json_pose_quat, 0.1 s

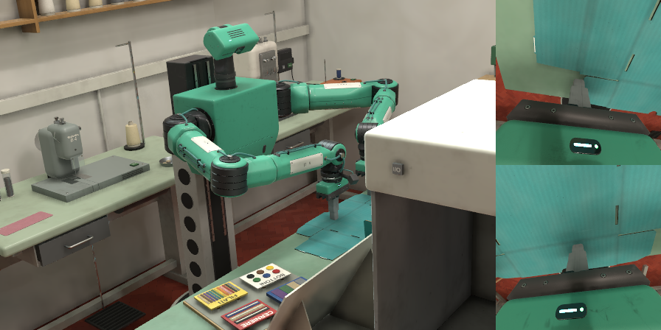R 519 -46 815, 0 0 -100, 0 -100 0, 0. L 512 183 812, 1 1 -100, 0 -100 -1, 0. Base. Camera 1627 -1588 1650, -65 69 -32, 74 66 -8
{"right": {"position": [0.519, -0.046, 0.815], "rotation": [0.002, -1.000, 0.002, -0.002], "gripper": 0.000}, "left": {"position": [0.512, 0.183, 0.812], "rotation": [0.006, -1.000, 0.001, -0.004], "gripper": 0.000}, "base": [0.000, 0.000, 0.000]}

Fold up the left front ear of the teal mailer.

{"right": {"position": [0.519, -0.045, 0.809], "rotation": [0.007, -1.000, 0.002, -0.002]}, "left": {"position": [0.514, 0.178, 0.823], "rotation": [-0.004, -1.000, 0.003, -0.004]}}
